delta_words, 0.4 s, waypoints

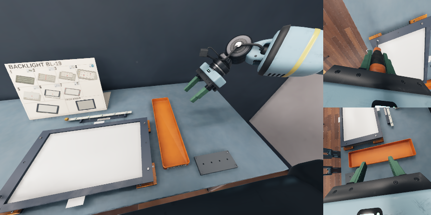R 119 275 360, -63 77 -11, -18 -1 98, 62. L -506 286 38, 0 100 0, 41 0 91, 29. Base. Head -10 45. Camera 489, 0 70 71, 100 0 0

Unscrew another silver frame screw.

R up 1 tipaway 0 L left 4 near 2 cw 53 close 29 B500500500
